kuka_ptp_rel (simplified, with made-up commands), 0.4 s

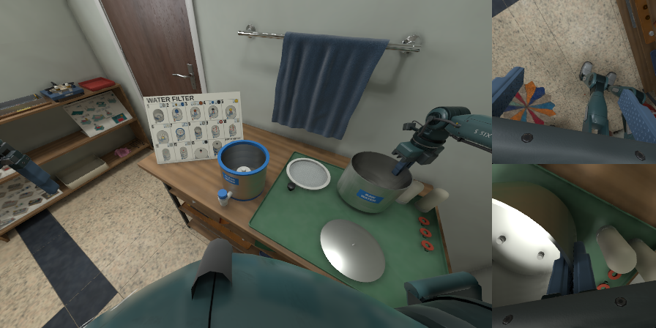R joints 88 75 -102 65 -86 77 -10, 432 -603 129, 0 -2 -100, -1 -100 2, 3. L joints 108 84 -89 116 -80 106 -137, 351 397 304, 1 0 -100, 18 -98 0, 110. Torso joints 433. Base. Head -8 45. Camera 111 -13 564, 70 -10 -70, -14 -99 0

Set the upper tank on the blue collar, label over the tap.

R: PTP_REL {A1 5.78, A2 -1.20, A3 4.12, A4 12.39, A5 -2.87, A6 8.83, A7 9.68}
R: GRIP(0.3)
L: PTP_REL {A1 0.00, A2 -0.14, A3 -0.01, A4 0.00, A5 0.01, A6 0.01, A7 0.14}
